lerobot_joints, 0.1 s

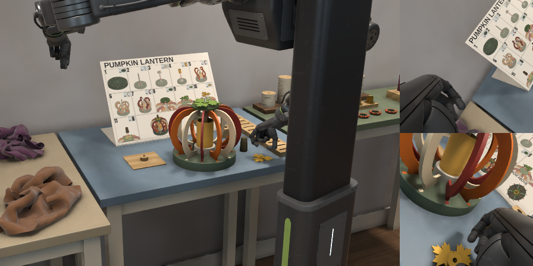R joints 10 56 -89 110 -35 -41 104, 232 -164 836, -4 17 -98, 97 25 0, 19, tips 14 17 90, 14 61 91, 5 36 63, -8 34 56, -18 33 50. L joints 66 63 -76 85 92 -46 -20, 577 329 1110, 0 -1 -100, -82 57 -1, 19, tips 14 -17 91, 14 -61 92, 5 -36 62, -8 -33 56, -18 -33 50. Torso joints 930. Base. Camera -823 1020 1472, 71 -61 -35, -65 -76 1
{"right_j1.pos": 10.4, "right_j2.pos": 56.1, "right_j3.pos": -88.7, "right_j4.pos": 110.1, "right_j5.pos": -34.9, "right_j6.pos": -41.3, "right_j7.pos": 103.8, "right_grip.pos": 23, "right_thumb_x.pos": 13.7, "right_thumb_y.pos": 17.4, "right_thumb_z.pos": 90.3, "right_index_x.pos": 13.9, "right_index_y.pos": 61.1, "right_index_z.pos": 91.2, "right_middle_x.pos": 5.3, "right_middle_y.pos": 36.5, "right_middle_z.pos": 62.7, "right_ring_x.pos": -8.3, "right_ring_y.pos": 33.7, "right_ring_z.pos": 55.9, "right_little_x.pos": -18.2, "right_little_y.pos": 32.8, "right_little_z.pos": 49.7, "left_j1.pos": 66.5, "left_j2.pos": 63.2, "left_j3.pos": -75.7, "left_j4.pos": 84.7, "left_j5.pos": 92.2, "left_j6.pos": -46.4, "left_j7.pos": -19.6, "left_grip.pos": 24, "left_thumb_x.pos": 13.9, "left_thumb_y.pos": -17.2, "left_thumb_z.pos": 90.8, "left_index_x.pos": 13.7, "left_index_y.pos": -61.3, "left_index_z.pos": 92.1, "left_middle_x.pos": 5.2, "left_middle_y.pos": -36.4, "left_middle_z.pos": 61.9, "left_ring_x.pos": -8.4, "left_ring_y.pos": -33.4, "left_ring_z.pos": 55.6, "left_little_x.pos": -18.1, "left_little_y.pos": -32.5, "left_little_z.pos": 50.1, "t1.pos": 930.0, "forward.pos": 0.0, "left.pos": 0.0, "turn_left.pos": 0.0}

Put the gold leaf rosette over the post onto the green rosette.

{"right_j1.pos": 10.4, "right_j2.pos": 55.6, "right_j3.pos": -88.6, "right_j4.pos": 109.3, "right_j5.pos": -35.1, "right_j6.pos": -41.0, "right_j7.pos": 104.1, "right_grip.pos": 23, "right_thumb_x.pos": 13.3, "right_thumb_y.pos": 17.8, "right_thumb_z.pos": 90.0, "right_index_x.pos": 13.5, "right_index_y.pos": 60.4, "right_index_z.pos": 91.2, "right_middle_x.pos": 5.6, "right_middle_y.pos": 36.8, "right_middle_z.pos": 62.6, "right_ring_x.pos": -8.4, "right_ring_y.pos": 33.7, "right_ring_z.pos": 56.0, "right_little_x.pos": -18.1, "right_little_y.pos": 32.8, "right_little_z.pos": 49.6, "left_j1.pos": 66.5, "left_j2.pos": 63.2, "left_j3.pos": -75.7, "left_j4.pos": 84.7, "left_j5.pos": 92.2, "left_j6.pos": -46.4, "left_j7.pos": -19.6, "left_grip.pos": 24, "left_thumb_x.pos": 13.4, "left_thumb_y.pos": -17.0, "left_thumb_z.pos": 90.7, "left_index_x.pos": 13.7, "left_index_y.pos": -61.4, "left_index_z.pos": 92.0, "left_middle_x.pos": 5.2, "left_middle_y.pos": -37.0, "left_middle_z.pos": 61.5, "left_ring_x.pos": -8.4, "left_ring_y.pos": -33.4, "left_ring_z.pos": 55.7, "left_little_x.pos": -17.9, "left_little_y.pos": -32.6, "left_little_z.pos": 50.1, "t1.pos": 930.0, "forward.pos": 0.0, "left.pos": 0.0, "turn_left.pos": 0.0}
